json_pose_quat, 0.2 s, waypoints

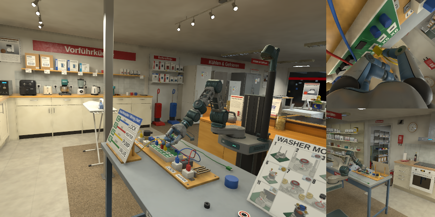R 746 58 87, 78 4 -63, 63 3 78, 0, tips 0 21 129, 20 0 158, 0 -19 96, -22 0 159. Base. Camera 1294 1004 467, -47 -87 -15, -88 47 5
{"arm": {"position": [0.746, 0.058, 0.087], "rotation": [0.294, 0.623, 0.653, 0.314], "gripper": 0.000, "thumb": [0.000, 0.021, 0.129], "index": [0.020, 0.000, 0.158], "middle": [0.000, -0.019, 0.096], "ring": [-0.022, 0.000, 0.159]}, "base": [0.000, 0.000, 0.000]}

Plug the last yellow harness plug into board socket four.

{"arm": {"position": [0.747, 0.059, 0.088], "rotation": [0.295, 0.622, 0.653, 0.315], "thumb": [0.000, 0.028, 0.121], "index": [0.021, 0.000, 0.158], "middle": [0.000, -0.023, 0.098], "ring": [-0.021, 0.000, 0.158]}}
